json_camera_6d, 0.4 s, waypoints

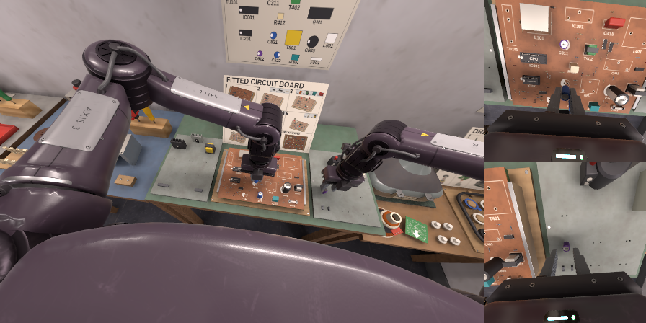R 330 99 617, 0 52 85, 99 10 -6, 31. L 53 62 608, 0 52 85, 99 13 -7, 17. Base. Camera 634, 0 -52 -85
{"right": {"position": [0.330, 0.099, 0.617], "rotation": [0.121, -0.846, 0.518, 0.993, 0.105, -0.062], "gripper": 0.031}, "left": {"position": [0.053, 0.062, 0.608], "rotation": [0.147, -0.844, 0.516, 0.989, 0.126, -0.074], "gripper": 0.017}, "base": [0.000, 0.000, 0.000]}

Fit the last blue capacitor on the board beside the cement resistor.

{"right": {"position": [0.333, 0.101, 0.622], "rotation": [0.144, -0.846, 0.514, 0.990, 0.120, -0.079], "gripper": 0.031}, "left": {"position": [0.057, 0.065, 0.613], "rotation": [0.146, -0.846, 0.513, 0.989, 0.124, -0.077], "gripper": 0.007}, "base": [-0.001, 0.000, 0.000]}
